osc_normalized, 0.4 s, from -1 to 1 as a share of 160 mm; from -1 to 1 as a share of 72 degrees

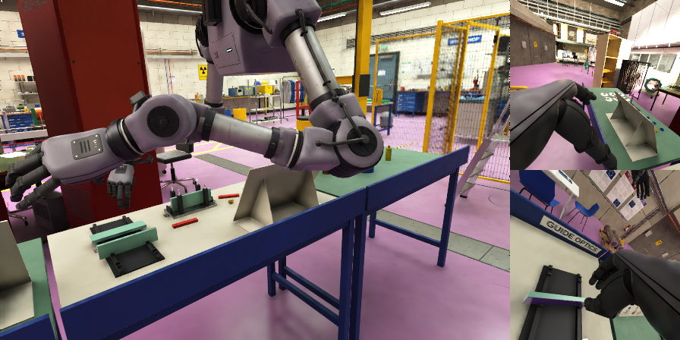R 396 -252 180, 14 9 -99, 19 98 12, 24, tips 15 27 124, 22 66 126, 5 67 125, -11 40 66, -27 38 59. L 459 261 427, 40 -63 -66, -91 -32 -24, 96, tips 15 12 123, 26 -105 124, 5 -106 125, -16 -106 122, -40 -102 103. Base. Camera 336 831 569, -35 -89 -28, -92 38 -4

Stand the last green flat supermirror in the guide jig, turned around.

[0.065, 0.125, -0.227, -0.067, 0.067, 0.273, 0.50, 0.000, 0.000, 0.000, 0.000, 0.000, 0.000, 0.000, 0.000, 0.000, 0.000, 0.000, 0.000, 0.000, 0.000, 0.000, 0.000, 0.000, 0.000, 0.000, 0.000, 0.000, -1.00, 0.000, 0.000, 0.000, 0.000, 0.000, 0.000, 0.000, 0.000, 0.000, 0.000, 0.000, 0.000, 0.000, 0.000, 0.000, 0.000, 0.000, 0.000]
